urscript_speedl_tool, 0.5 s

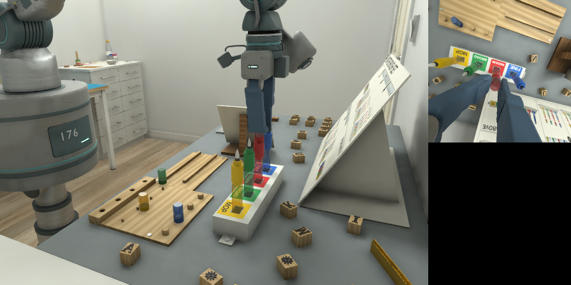R 91 183 594, 2 100 2, 43 -3 90, 17. Base. Camera 336, -1 34 94, 100 2 0

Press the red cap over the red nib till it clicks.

speedl(in_tool([0.002, 0.000, 0.032, 0.00, 0.00, 0.00]), a=5)
rq_move(230)
set_base([0.000, 0.000, 0.000])
